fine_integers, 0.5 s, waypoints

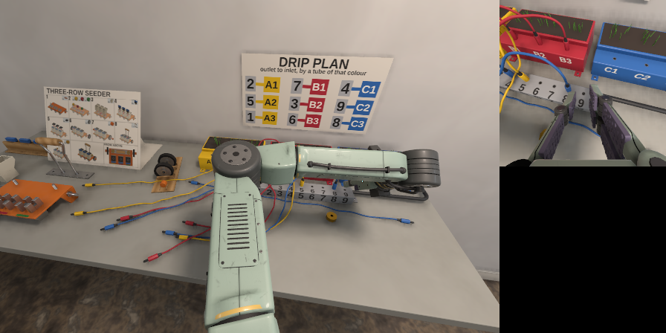R 785 -225 93, 64 16 -75, 25 -97 1, 22. Base. Head 9 38. Camera 241 14 551, 78 12 -62, 16 -99 0
78497,-22546,9285,-28433,-3675,-10639,2225,0,0,0,1585,6645

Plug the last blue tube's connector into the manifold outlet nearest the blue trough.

79588,-27746,9568,-30275,-8749,637,2229,13,-2,-1,1587,6646
